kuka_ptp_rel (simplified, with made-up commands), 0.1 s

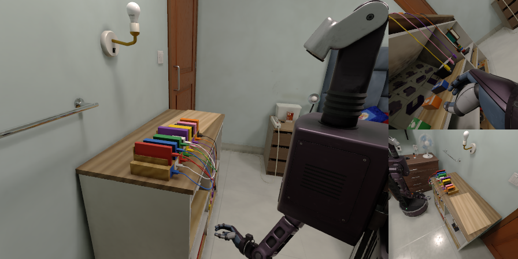R joints 2 19 -68 55 90 69 53, 372 -115 484, 87 49 -9, 48 -87 -10, 21, tips 12 22 104, 20 56 106, 6 56 105, -8 34 55, -18 33 50. Torso joints 509. Base. Camera 27 493 1214, 59 -73 -34, -77 -64 3

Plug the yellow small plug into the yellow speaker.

PTP_REL {A1 0.10, A2 0.02, A3 0.02, A4 -0.17, A5 0.00, A6 -0.12, A7 0.23}
GRIP(21.6)
SET_base({forward 1.2, left -4.7, turn_left 0.03})
